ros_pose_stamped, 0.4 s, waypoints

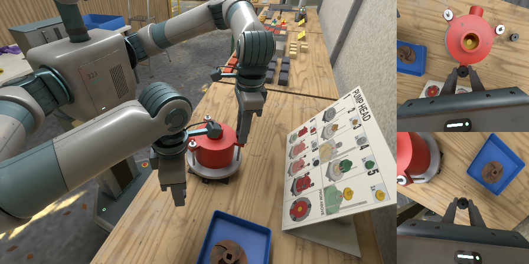R 578 -237 143, 0 0 -100, 54 -84 0, 32. L 653 9 172, 0 0 -100, -48 88 0, 33. Base. Camera 753 -444 586, -36 65 -67, 88 47 -2
right_pose: {position: {x: 0.5778, y: -0.2370, z: 0.1427}, orientation: {x: 0.959, y: 0.283, z: 0.002, w: 0.001}}
right_gripper: {position: 0.0323}
left_pose: {position: {x: 0.6525, y: 0.0086, z: 0.1717}, orientation: {x: -0.248, y: 0.969, z: 0.001, w: 0.002}}
left_gripper: {position: 0.0325}
base: {forward: 0.0000, left: 0.0000, turn_left: 0.000}

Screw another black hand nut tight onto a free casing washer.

right_pose: {position: {x: 0.5733, y: -0.2058, z: 0.1990}, orientation: {x: 0.945, y: 0.327, z: 0.000, w: 0.000}}
right_gripper: {position: 0.0003}
left_pose: {position: {x: 0.6528, y: 0.0092, z: 0.1687}, orientation: {x: 0.286, y: 0.958, z: 0.000, w: 0.001}}
left_gripper: {position: 0.0227}
